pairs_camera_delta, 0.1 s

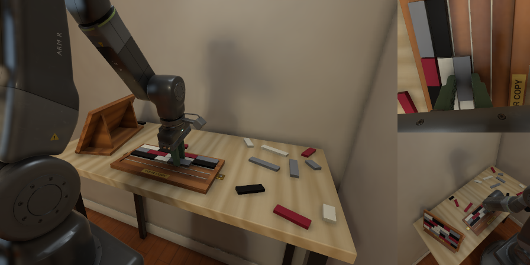R -61 82 627, 8 85 52, -39 51 -77, 23. Base. Camera 342, 0 -93 -37

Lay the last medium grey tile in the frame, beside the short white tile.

position x=-2 y=+3 z=+1 rotation rx=+0.4 ry=-0.1 rz=+0.3 grip=-9 | base forward=+0 left=+0 turn_left=+0.0
